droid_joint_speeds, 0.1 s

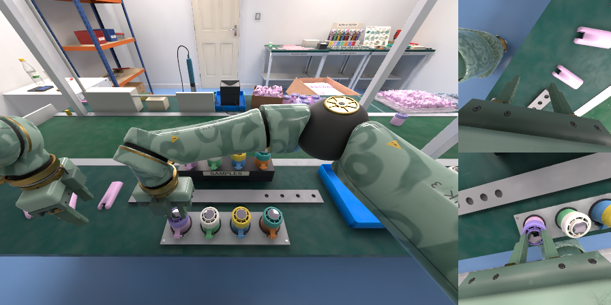R joints 114 -12 -99 86 -111 96 -113, 417 137 77, 0 0 -100, 0 -100 0, 28. L joints 76 80 -53 128 132 -121 -157, 417 358 104, 0 0 -100, 91 42 0, 60. Torso joints 169. Base. Head 0 42. Camera 229 0 457, 74 0 -67, 0 -100 0

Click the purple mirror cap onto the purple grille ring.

[0.02, 0.01, 0.02, 0.05, 0.01, 0.01, 0.04, 1.00, 0.00, 0.01, 0.00, 0.01, 0.00, 0.01, 0.01, 0.46, 0.001, 0.000, 0.000, 0.00, 0.00, 0.00]
